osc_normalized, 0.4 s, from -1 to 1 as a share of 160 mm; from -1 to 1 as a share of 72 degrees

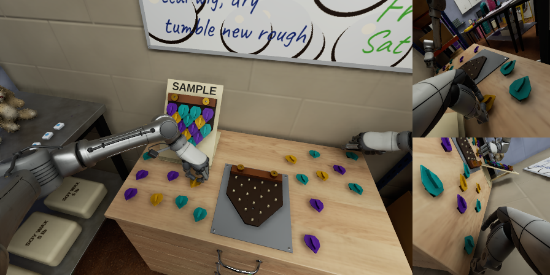R 726 -527 48, 50 -4 -87, 19 98 7, 47, tips 12 7 133, 16 94 135, 7 47 80, -11 44 71. L 554 81 20, -6 -4 -100, 28 96 -5, 0, tips 18 -40 123, 19 -60 124, 7 -47 80, -11 -44 71. Base. Camera 138 5 636, 72 7 -69, 9 -100 0

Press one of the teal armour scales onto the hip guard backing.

[-0.002, 0.001, -0.003, 0.000, 0.000, 0.000, 0.53, 0.017, 0.084, -0.059, 0.001, -0.084, -0.055, 0.000, 0.000, 0.000, 0.000, 0.000, 0.000, -0.005, 0.001, 0.098, 0.000, 0.000, 0.000, 1.00, 0.013, -0.101, -0.051, 0.025, 0.086, -0.066, 0.001, -0.001, -0.024, 0.000, -0.001, -0.033, 0.000, 0.000, 0.000]
